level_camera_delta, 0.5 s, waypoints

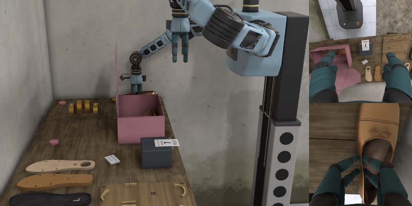R -100 645 1938, -1 100 0, -13 0 99, 3, tips 19 -9 131, 19 10 131, -19 11 131, -19 -9 131. L 90 274 1304, 0 100 0, -3 0 -100, 112, tips 19 66 131, 19 -66 131, -19 -66 131, -19 66 131. Base. Camera 677, 0 33 94, 100 0 0

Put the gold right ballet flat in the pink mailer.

R513454501500500500497t500512495i500481490m500481491r500517491 L500500500500500500500i500500500m500500500r500500500 B500500500
